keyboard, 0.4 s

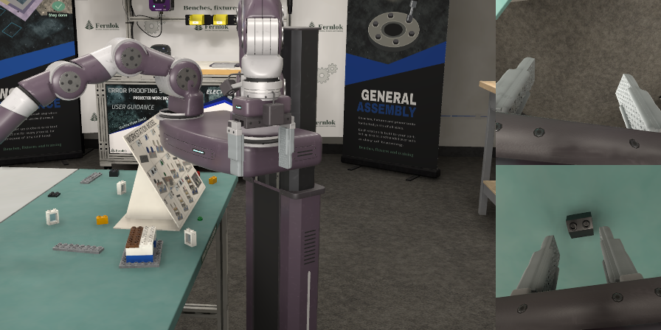R -641 544 1392, -1 100 0, 21 0 98, 48. L 24 271 1070, 0 100 -1, 84 0 54, 94. Base. Camera 1360, 0 25 97, 100 0 0

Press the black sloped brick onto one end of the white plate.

R> a2 f30 w3
